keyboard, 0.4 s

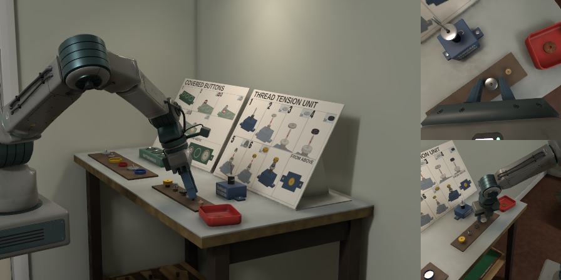R -46 439 1558, 33 94 1, -2 1 -100, 36. Camera 469, 0 19 98, 100 0 0

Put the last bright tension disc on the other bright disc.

> x3
